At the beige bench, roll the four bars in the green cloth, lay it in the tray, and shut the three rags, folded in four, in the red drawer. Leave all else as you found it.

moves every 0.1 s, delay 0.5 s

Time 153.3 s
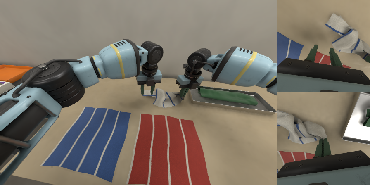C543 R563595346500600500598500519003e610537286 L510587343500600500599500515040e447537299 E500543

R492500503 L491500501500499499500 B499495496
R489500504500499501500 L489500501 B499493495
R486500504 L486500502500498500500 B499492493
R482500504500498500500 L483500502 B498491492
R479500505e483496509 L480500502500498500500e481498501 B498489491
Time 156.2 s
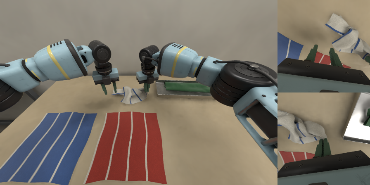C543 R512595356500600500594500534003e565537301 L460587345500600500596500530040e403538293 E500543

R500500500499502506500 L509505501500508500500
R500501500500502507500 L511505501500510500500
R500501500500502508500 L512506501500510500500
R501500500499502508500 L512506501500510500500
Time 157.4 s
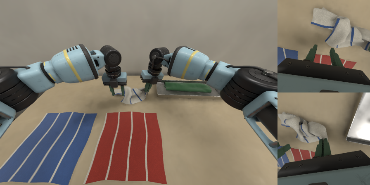C543 R512595356476597499593523528003e576542300 L471593346500600500600500498043e412541297 E500543

R500500500500502508500 L512523500500507500500e510508502
R501500501500502507500 L507523500500505500500
R501499501499502506500 L502520500
R500499500499501504500 L501515500
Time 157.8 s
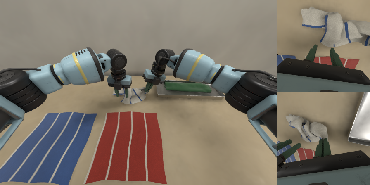C543 R512595356464593499590536524003e581545298 L477597346500600500598500483043e416543298 E500543

R499500500500501502500 L500508500
L500504500500500500497
hold
hold
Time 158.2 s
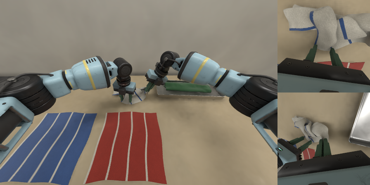C543 R512595357454589500587545521003e585548297 L480607346500600500597500475043e419548299 E500543

hold
hold
hold
L499503499500499500497
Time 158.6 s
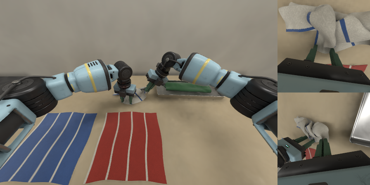C543 R512595357452588500586547520003e586548297 L480609346500600500597500475040e420549299 E500543

hold
R500500500
hold
L500503500500500500496
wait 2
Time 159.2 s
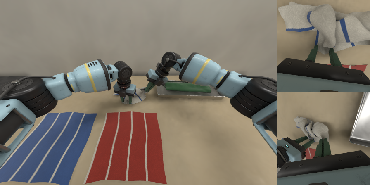C543 R512595357452588500586547520003e586548297 L480609346500600500597500476037e419549299 E500543

hold
L499503500500500501496
hold
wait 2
L499503500500500500496
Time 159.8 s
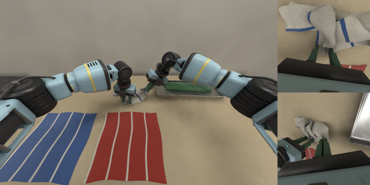C543 R512595357452588500586547520003e586548297 L480609346500600500597500476034e419549299 E500543

hold
hold
hold
L500503500499500500495
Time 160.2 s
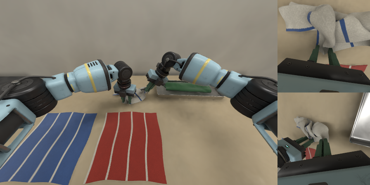C543 R512595357452588500586547520003e586548297 L480609346500600500597500476030e419549299 E500543

hold
hold
hold
L499503500500500500495
hold
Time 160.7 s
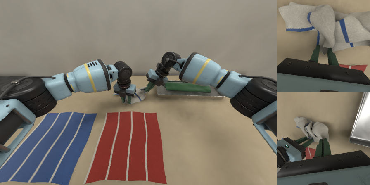C543 R512595357452588500586547520003e586548297 L480609346500600500597500476022e419549299 E500543

hold
hold
L500503500500500501494
hold
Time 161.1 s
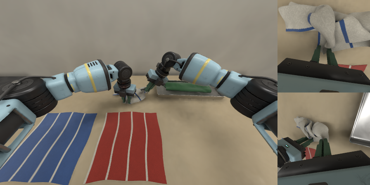C543 R512595357452588500586547520003e586548297 L480609346500600500597500476017e419549299 E500543

hold
hold
L499503499500500500494
L499503499500500500494
L499503500
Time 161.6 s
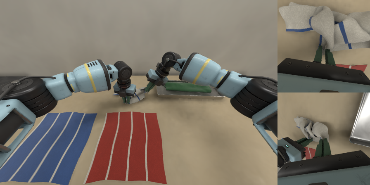C543 R512595357452588500586547520003e586548297 L480609346500600500597500475011e420549299 E500543

hold
hold
hold
hold
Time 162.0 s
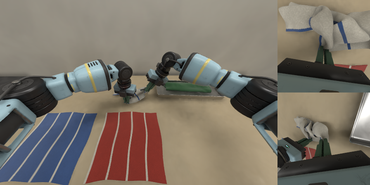C543 R512595357452588500586547520003e586548297 L480609346500600500597500475003e419549299 E500543

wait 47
R502496499499501498500 L499496500500498500500
R504492497499502496500 L498487500499495500500
R507487495499503493500 L496475500500493500500
R509483493498504490500 L495466499500491500500
R509477492498505488500 L496460499499491499500e496478499
R508472490498506487500 L497457499499492498500e497476499
R507468488498505488500 L498455499500494497500e496477498
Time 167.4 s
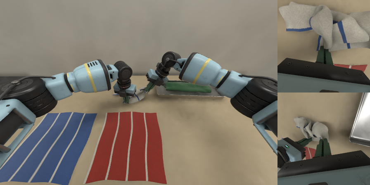C543 R512593356454589500587545519003e587546297 L480607346500600500597500477003e419547298 E500543

R505464488498505489500 L498455498500495496500
R503461488498505489500 L498455499500495496500
R502461488499505489500 L498456499499496496500
R501460490499503493500 L499455498499497497500
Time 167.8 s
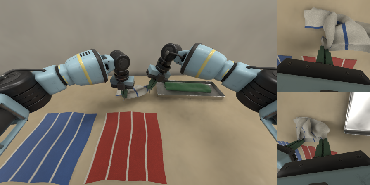C543 R516585353468595500594531512003e586537297 L478592346501600499599499490003e417539298 E500543

R502459492499502497500 L499455497500498498500
R502459493 L500456496e505474495
R500459494500500499500 L500456495
R500459495 L500456495e509472493
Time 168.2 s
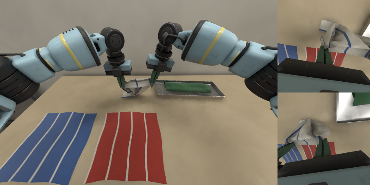C543 R518568348485599500599515503003e581525296 L478572345507600500600493498003e416530297 E500543

R500460495 L499457495e510470492
R501465495 L499462496e510472491
R501472496 L500470497e510475491
R500481498 L500478498e508482493
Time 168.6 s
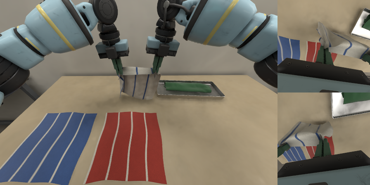C543 R518550344489599500599511501003e578515294 L477551344510599500599490500003e418520295 E500543

R500488499 L500486499
L500494500
R500498500
L499500500
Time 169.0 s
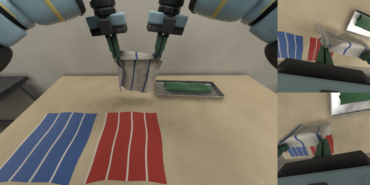C543 R518533342489599500599511501003e574507292 L477534342510599500599490500003e422508291 E500543

hold
hold
hold
hold
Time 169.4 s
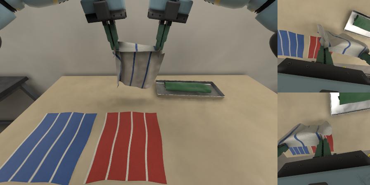C543 R518529342489599500599511501003e572506291 L477529341510599500599490500003e424505290 E500543

hold
hold
hold
hold
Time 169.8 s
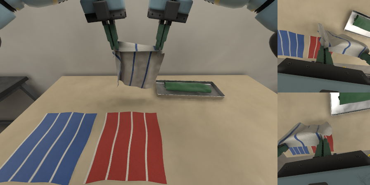C543 R518529342489599500599511501003e572506291 L477528341510599500599490500003e424505290 E500543

L500500500
hold
hold
hold
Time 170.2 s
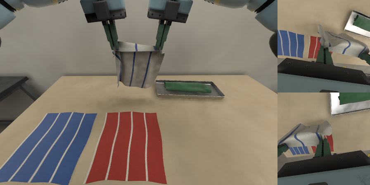C543 R518529342489599500599511501003e572506291 L477529341510599500599490500003e424505290 E500543

hold
hold
hold
hold
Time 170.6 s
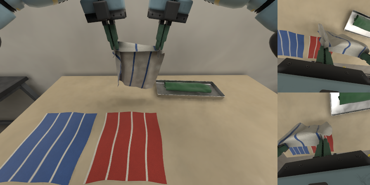C543 R518529342489599500599511501003e572506291 L477529341510599500599490500003e424505290 E500543

hold
hold
hold
hold
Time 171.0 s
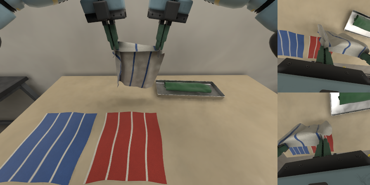C543 R518529342489599500599511501003e572506291 L477529341510599500599490500003e424505290 E500543

hold
hold
hold
R501501500500501500500 L500500500500501500500
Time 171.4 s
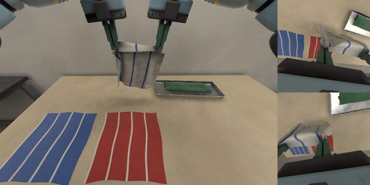C543 R518529342489599500599511501003e572506291 L477529341510599500600490500003e424505290 E500543

R501501501500502499500 L500501501500503500500
R500501501500503499500 L500501501500506501500
R500501501500504499500 L499501502501508501500
R501501502500505499500 L499502502501509501500
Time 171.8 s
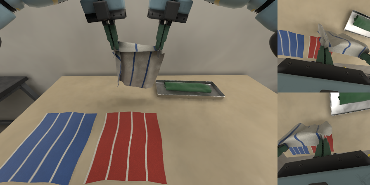C543 R518529342489599500599511501003e572506291 L477529341510599500600490500003e424505290 E500543

R500502502500505499500 L500502502501510502500
R500502502499505498500 L500502502501510502500
R501502502499506498500 L500501501501510501500
R500502502500506499500 L500501502501510501500
